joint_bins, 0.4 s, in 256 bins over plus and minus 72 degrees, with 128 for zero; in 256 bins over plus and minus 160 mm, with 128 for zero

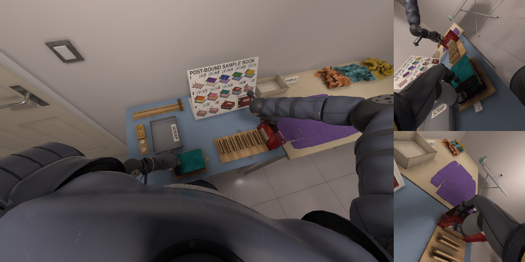R joints 81 26 -125 82 52 -83 134, 565 -271 109, -2 -15 -99, 48 -87 12, 17, tips 15 31 125, 23 63 126, 6 63 126, -10 40 66, -22 39 59. L joints -42 43 -17 127 44 -25 -46, 233 155 67, 24 -11 -96, -46 86 -21, 10, tips 15 -30 125, 15 -65 126, 7 -45 67, -10 -41 59, -21 -41 54. Torso joints 845. Base. Head 13 63. Camera 111 15 736, 44 11 -89, 23 -97 0

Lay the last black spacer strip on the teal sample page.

128 128 128 128 128 128 128 46 128 128 128 128 128 128 128 128 128 128 128 128 128 128 128 129 127 127 127 128 128 128 0 128 128 128 128 128 128 128 128 128 128 128 128 128 128 128 128 128 128 128 128 128
